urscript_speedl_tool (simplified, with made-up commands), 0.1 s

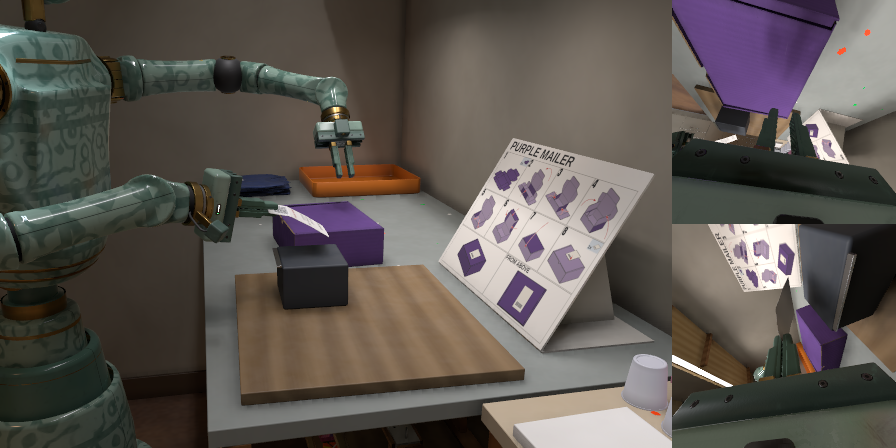R -114 245 1007, 79 19 58, -21 98 -3, 0. L 22 247 1380, 16 82 -55, 96 -1 27, 18. Base. Camera 1237, 0 26 97, 100 -1 0

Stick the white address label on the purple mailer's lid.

right: speedl(in_tool([-0.174, -0.054, 0.199, -0.35, -0.11, 0.08]), a=5)
right: rq_move(255)
left: speedl(in_tool([0.000, 0.000, 0.000, 0.00, 0.00, 0.00]), a=5)
left: rq_move(213)
set_base([0.000, 0.000, 0.00])
